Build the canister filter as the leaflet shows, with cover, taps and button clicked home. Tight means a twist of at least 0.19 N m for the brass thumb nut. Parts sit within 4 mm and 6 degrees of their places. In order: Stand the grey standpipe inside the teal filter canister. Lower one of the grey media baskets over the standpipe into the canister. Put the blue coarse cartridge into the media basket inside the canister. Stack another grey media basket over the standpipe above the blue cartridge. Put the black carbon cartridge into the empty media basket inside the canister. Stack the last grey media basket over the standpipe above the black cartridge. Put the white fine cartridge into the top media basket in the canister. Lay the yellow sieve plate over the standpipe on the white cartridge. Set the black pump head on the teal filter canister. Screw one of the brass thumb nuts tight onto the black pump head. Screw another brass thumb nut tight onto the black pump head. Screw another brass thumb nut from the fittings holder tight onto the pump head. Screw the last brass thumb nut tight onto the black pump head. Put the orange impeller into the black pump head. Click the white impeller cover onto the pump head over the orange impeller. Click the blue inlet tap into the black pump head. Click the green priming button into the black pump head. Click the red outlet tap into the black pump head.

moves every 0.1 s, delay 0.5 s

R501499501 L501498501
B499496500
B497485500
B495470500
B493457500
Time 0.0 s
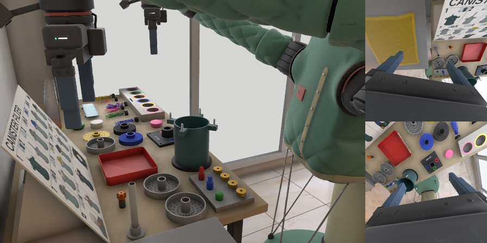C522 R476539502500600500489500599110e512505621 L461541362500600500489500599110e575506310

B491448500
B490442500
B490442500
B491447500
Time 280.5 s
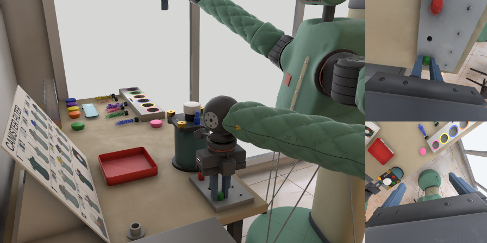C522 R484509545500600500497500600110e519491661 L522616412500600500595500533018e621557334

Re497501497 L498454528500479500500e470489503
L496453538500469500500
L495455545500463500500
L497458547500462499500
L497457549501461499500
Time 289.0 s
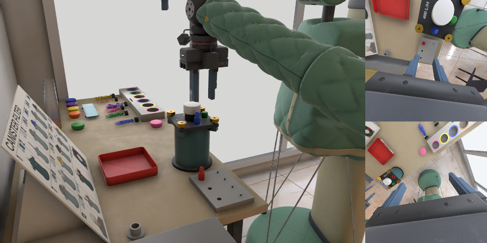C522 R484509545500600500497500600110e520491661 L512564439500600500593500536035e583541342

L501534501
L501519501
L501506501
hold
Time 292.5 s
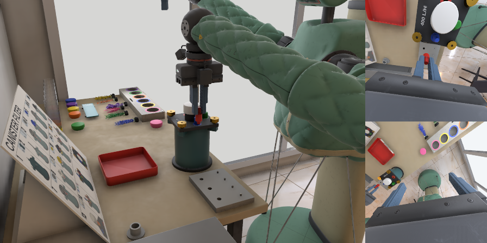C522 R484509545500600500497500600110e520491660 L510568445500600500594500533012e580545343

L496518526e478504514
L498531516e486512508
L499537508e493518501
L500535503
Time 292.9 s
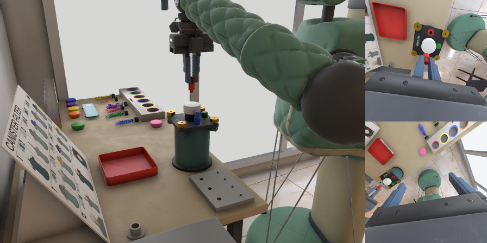C522 R484509545500600500497500600110e520491661 L505554465500600500594500533012e559534354

L501530500
L501523500
L501512500
hold
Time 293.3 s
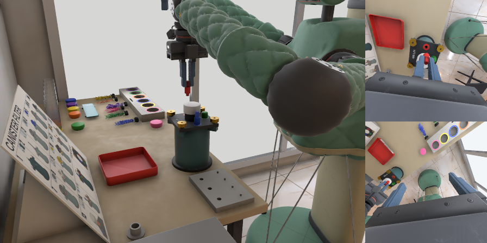C522 R484509545500600500497500600110e520490660 L503563475500600500594500533012e549534361

hold
hold
hold
hold
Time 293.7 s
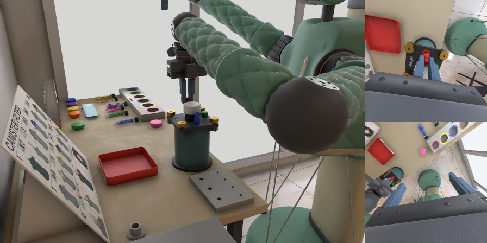C522 R484509545500600500497500600110e520490661 L503574475500600500594500533012e549540360

L501499501
L501501501
L501503501
L501504500
L501504500
L501504501
L501504501
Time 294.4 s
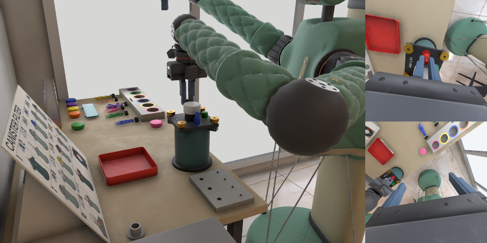C522 R484509545500600500497500600110e520490661 L503576475500600500594500533012e549541360

L501505500
L501506500
L501508500
L501509500
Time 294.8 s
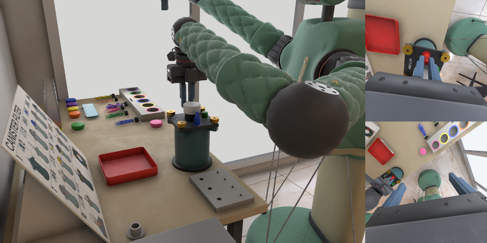C522 R484509545500600500497500600110e520490661 L503578475500600500594500533012e549542360

hold
hold
L501503500
L501498500
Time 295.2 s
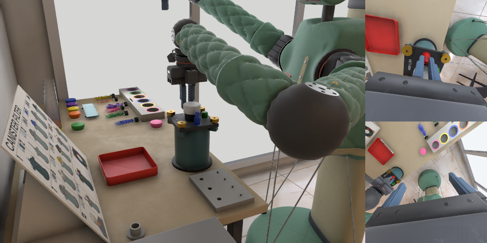C522 R484509545500600500497500600110e520490661 L503579475500600500594500533012e549543360

L501497500
hold
hold
hold
L501498501
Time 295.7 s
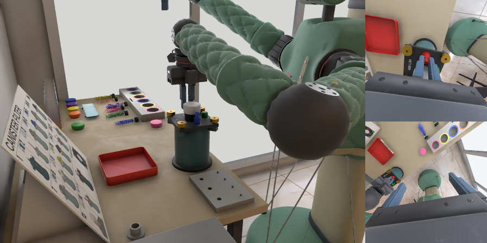C522 R484509545500600500497500600110e519491660 L503579475500600500594500533012e549543360

hold
hold
hold
hold
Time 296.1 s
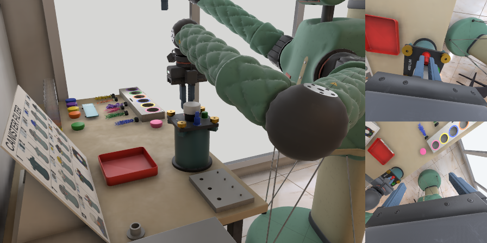C522 R484509545500600500497500600110e520490661 L503579475500600500594500533012e549543360

hold
hold
hold
L501499501500500500518
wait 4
L501490500
L501478499500500500540
L501470492500500500540
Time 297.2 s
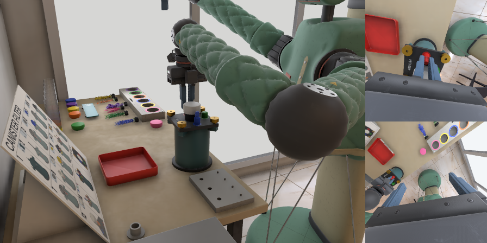C522 R484509545500600500497500600110e520490661 L503579475500600500594500533015e548543360

L500468480500500500540
L499470464500500501540
L499475450e537499477
L499480439e544502475
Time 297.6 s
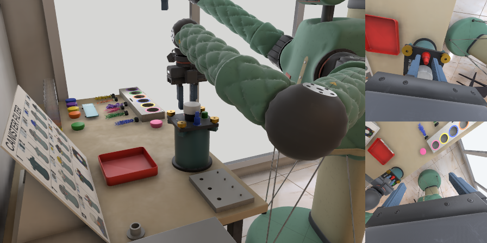C522 R484509545500600500497500600110e520490661 L503578475500600500594500533030e548543360

L499482437e544506476
L498485440e538509481
L498486442e536507484
L499491453e527507489
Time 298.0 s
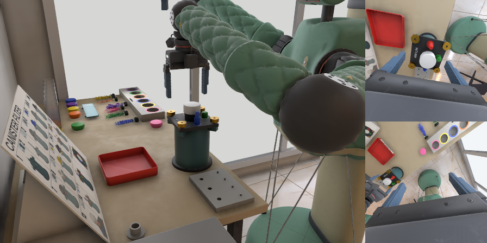C522 R484509545500600500497500600110e520490661 L502565467500600500594500533110e555539356

L499495467e518504493
L499498484
L500498495499500500500
hold
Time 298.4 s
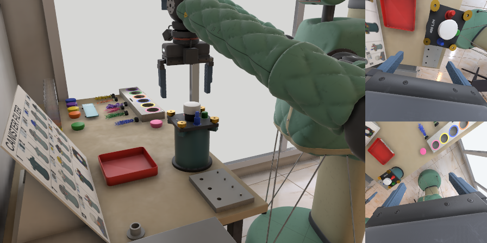C522 R484509545500600500497500600110e520490661 L501558441500600501594500533110e575541346

hold
hold
hold
hold
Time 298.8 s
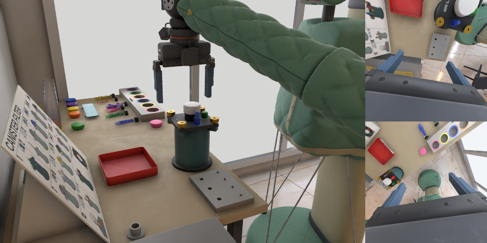C522 R484509545500600500497500600110e520491661 L500556426500600501594500533110e585542341

hold
hold
hold
hold
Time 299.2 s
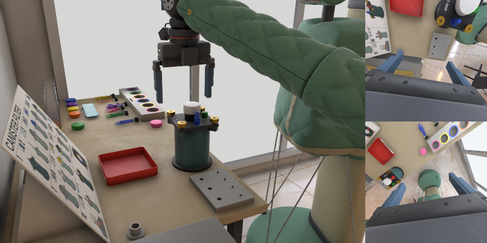C522 R484509545500600500497500600110e520491661 L500556425500600500594500533110e585542341

hold
hold
hold
hold
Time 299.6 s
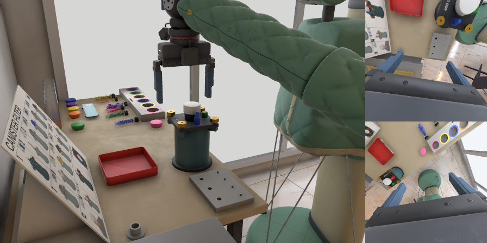C522 R484509545500600500497500600110e520491661 L500556425500600500594500533110e585542341

hold
hold
hold
hold
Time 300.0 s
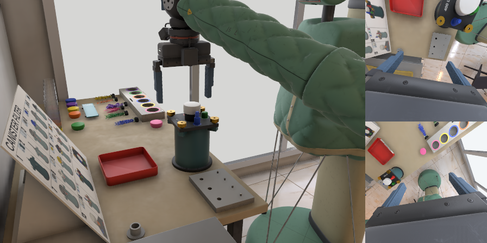C522 R484509545500600500497500600110e520491661 L500556425500600500594500533110e585542341

done
